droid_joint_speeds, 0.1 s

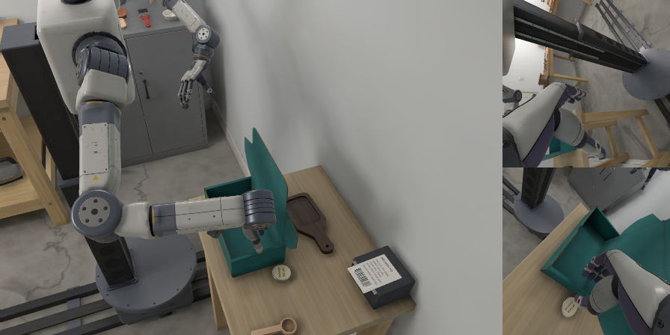R joints -30 59 32 94 90 -88 -106, 328 -545 127, 16 -20 -97, 1 98 -21, 35, tips 15 21 124, 21 72 126, 4 72 125, -12 73 122, -27 74 110. L joints 76 51 -106 113 -62 59 50, 347 108 140, 14 -45 -88, 97 25 2, 96, tips 15 12 123, 21 -106 124, 4 -106 125, -13 -107 122, -28 -104 102. Torso joints 859. Base. Camera 118 -1109 989, 24 67 -70, 94 -34 0

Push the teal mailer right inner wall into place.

[-0.02, -0.02, 0.01, -0.02, -0.01, 0.01, -0.04, 0.63, 0.000, 0.000, 0.000, 0.000, 0.000, 0.000, 0.000, 0.000, 0.000, 0.000, 0.000, 0.000, 0.000, 0.000, 0.000, 0.04, -0.01, -0.03, 0.06, -0.08, 0.00, 0.08, 0.00, 0.000, 0.000, 0.000, 0.000, 0.000, 0.000, 0.000, 0.000, 0.000, 0.000, 0.000, 0.000, 0.000, 0.000, 0.000, 0.000, 0.000, 0.000, 0.00]
